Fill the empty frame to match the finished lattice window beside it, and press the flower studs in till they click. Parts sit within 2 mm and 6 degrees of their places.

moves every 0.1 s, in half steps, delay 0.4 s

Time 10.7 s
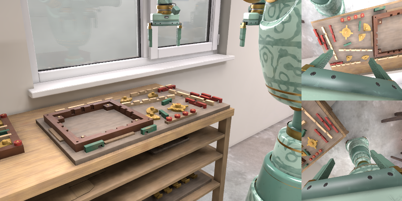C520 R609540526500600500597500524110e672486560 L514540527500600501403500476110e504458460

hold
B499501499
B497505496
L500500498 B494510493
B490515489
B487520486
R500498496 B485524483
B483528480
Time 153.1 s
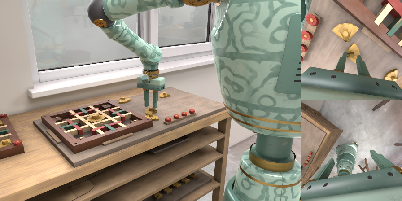C520 R636540507500600500600500498110e705483489 L499603511499600500412499547030e462505465

hold
L500498498
L500488498
L500474500
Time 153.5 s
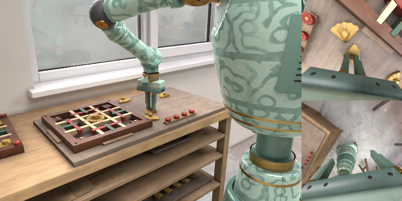C520 R636540507500600500600500498110e705483489 L499606511499600500412499547014e463506466

L497458494
L492448483
L479450452500498500500
L467460421500494500500
L456478395498492498500
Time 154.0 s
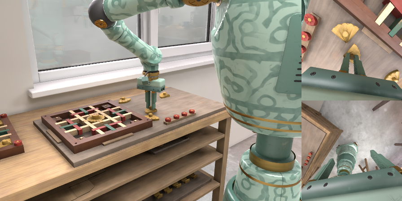C520 R636540507500600500600500498110e705483489 L499603510499600500412499547014e462505465

L451494387498492498500
L456508395500494500500
L464516414500494500500
L479520446
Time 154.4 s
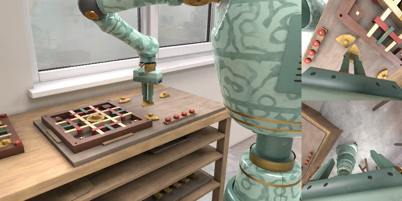C520 R636540507500600500600500498110e705483489 L495593501499600501411499545014e456498454

L490522475
L497514492
hold
L500500500
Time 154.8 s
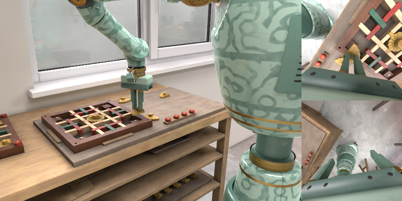C520 R636540507500600500600500498110e705483489 L485594478500600501409499541014e453489436

hold
hold
L498504502
L496508504500498502500
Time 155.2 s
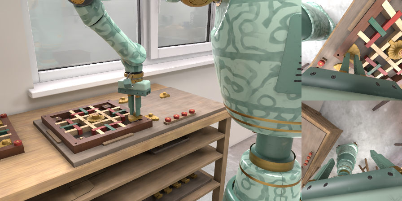C520 R636540507500600500600500498110e705483489 L484597475500600500409500541014e453489436

L496510502
L498510500
L504508498
L506504499
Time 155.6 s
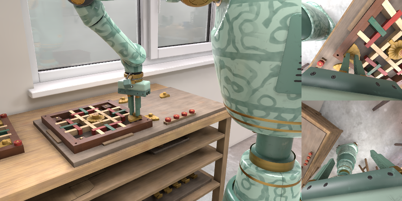C520 R636540507500600500600500498110e705483489 L484598475500600500409499540014e453489436

L504504500
L502506500
L500508500
L500508500
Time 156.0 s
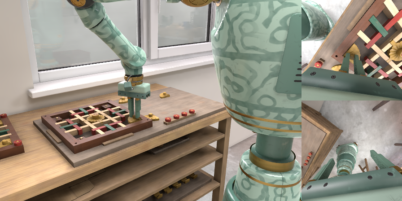C520 R636540507500600500600500498110e705483489 L484600475499600500408499540014e453491438

hold
hold
hold
L500500500500500500516
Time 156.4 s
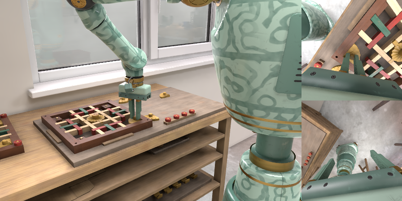C520 R636540507500600500600500498110e705483489 L484601476499600500408499540014e453492439

hold
hold
L500498500
L500496500
L500490500
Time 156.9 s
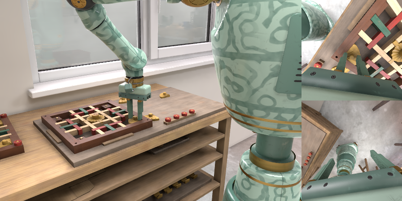C520 R636540507500600500600500498110e705483489 L484601476499600500408499540030e453492439

L502482500
L509476511500502500500
L522474524500504500500
L540484546500506500500
L552496563500508500500
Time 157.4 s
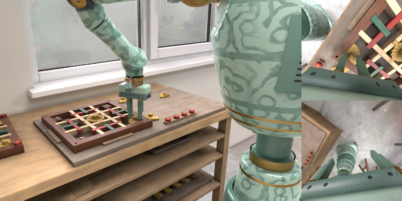C520 R636540507500600500600500498110e705483489 L484600476499600500408499540030e453491439

L554506565500510500500
L545512555500508500500e516528564
L529516533e512518543
L513516515e508512523
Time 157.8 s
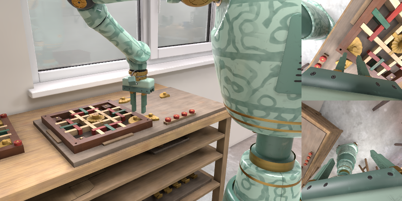C520 R636540507500600500600500498110e705483489 L489596481499600500409499542030e454492441

L504512500
hold
hold
hold
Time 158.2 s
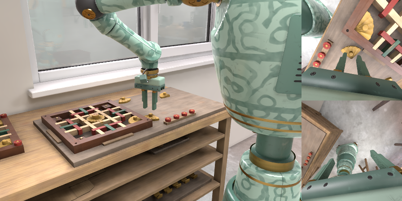C520 R636540507500600500600500498110e705483489 L498598493499600500412499547030e457499454

L500510500500502498500
L500520502
L500526500
L502524500
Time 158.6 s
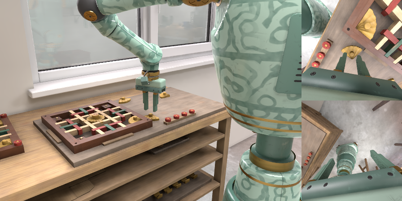C520 R636540507500600500600500498110e705483489 L499600493499600500412499547030e457500455

L500516500
L500506500500500500470
hold
L500500500
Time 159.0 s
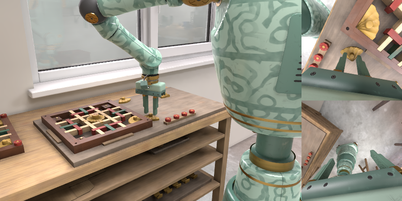C520 R636540507500600500600500498110e705483489 L499604494500600500412500548030e458502456

hold
L500498498
L500486498
L498472500
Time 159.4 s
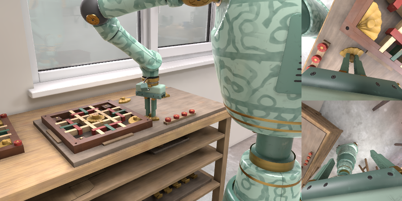C520 R636540507500600500600500498110e705483489 L499606494500600500412500548014e459503457

L494458503
L481448508
L451450525500498500500
L420462541500494500500
L397480552500492500500
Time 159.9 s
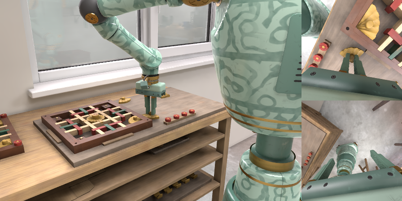C520 R636540507500600500600500498110e705483489 L498603494500600500412500548014e458501456

L384492559500492500500
L380498561500494502500
L382502559502494502500
L394510554502494502500
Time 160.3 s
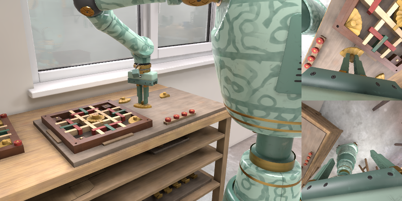C520 R636540507500600500600500498110e705483489 L488593499500600500411500546014e455496450

L413516544500494502500
L445522527
L475524512
L492516503502500502500
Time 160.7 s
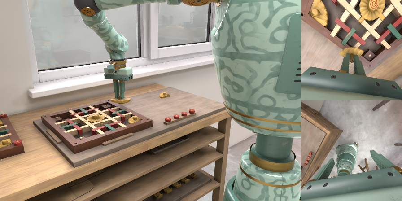C520 R636540507500600500600500498110e705483489 L462592511500600500409500541014e456496452

hold
hold
hold
hold
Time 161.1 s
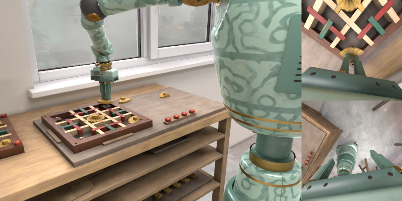C520 R636540507500600500600500498110e705483489 L449596518500600500408500538014e458500459

L500502496
L501506494e500496504
L500508496
L502508500
L502508502
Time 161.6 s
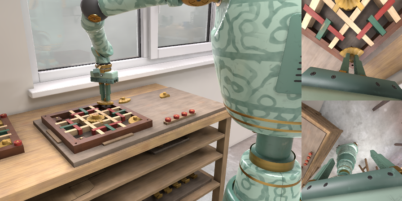C520 R636540507500600500600500498110e705483489 L449597518499600501408499538014e459501459

L502506504
L502506502500498500500
L500506500
L500508500
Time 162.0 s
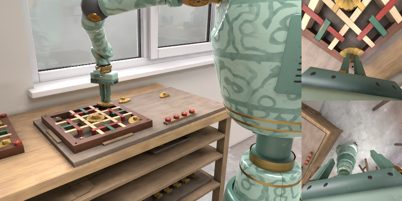C520 R636540507500600500600500498110e705483489 L449599517499600501408499538014e459500460

L500508500
L500504498
hold
hold
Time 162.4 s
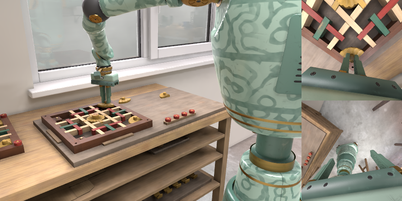C520 R636540507500600500600500498110e705483489 L449600518499600501407499538014e459501461

L500500500
hold
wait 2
L500500500500500500516
hold
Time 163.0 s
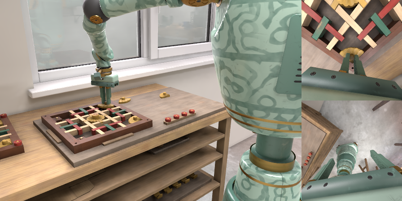C520 R636540507500600500600500498110e705483489 L449601518499600500407499538014e460502461

hold
hold
L500498498
L500490498
L502480500
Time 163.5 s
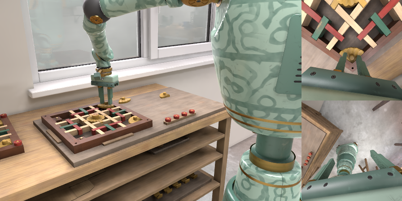C520 R636540507500600500600500498110e705483489 L449601518499600500407499538030e460502461

L510476517500502500500
L522476538500506500500
L541484570500508500500
L555494596500510500500
L559502600500510500500
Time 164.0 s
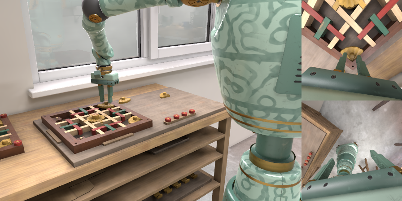C520 R636540507500600500600500498110e705483489 L450598518499600500407499538030e459501460

L551508591500510500500
L534514560
L517520528502504502500
L505516507
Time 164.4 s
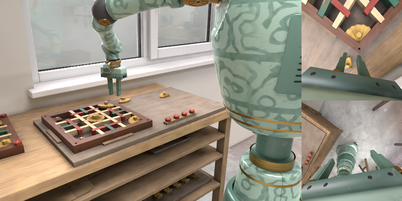C520 R636540507500600500600500498110e705483489 L459596535500600500410500544030e464504470

hold
hold
L498510500500498500500
L498520500500496500500
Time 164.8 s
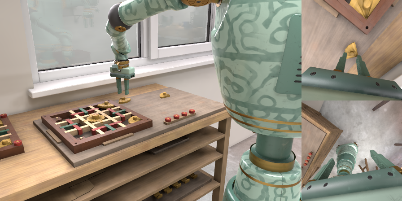C520 R636540507500600500600500498110e705483489 L465599546499600500412499548030e475509483

L500524500
L500522500
L500516500
L500506500500500500470
